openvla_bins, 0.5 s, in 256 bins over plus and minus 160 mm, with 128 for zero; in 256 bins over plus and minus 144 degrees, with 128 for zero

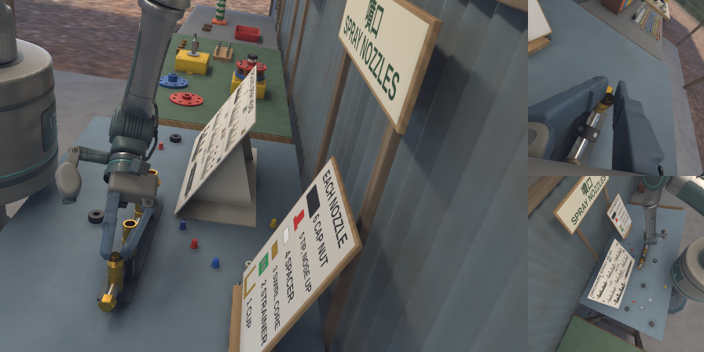R -254 125 776, 0 87 -49, -93 -18 -33, 14. Base. Camera 1460, 16 -86 -48

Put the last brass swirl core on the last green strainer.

128 128 128 128 128 128 84 128 128 128
